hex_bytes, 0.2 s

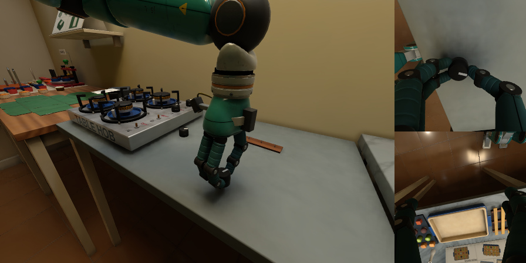R 399 -32 -308, 0 100 1, -71 0 71, 126, tips 0 -75 146, 12 74 147, -12 74 147. L 49 198 230, -1 100 0, 75 1 66, 21, tips 0 18 144, 12 -20 146, -12 -20 146. Base. Head 45 26. Camera 242, 0 44 90, 100 0 0

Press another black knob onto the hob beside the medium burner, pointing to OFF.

8008008008008008000008008008008008008008008008009DF7B770681A80372FF2E800800800800800800800800800800800800800800
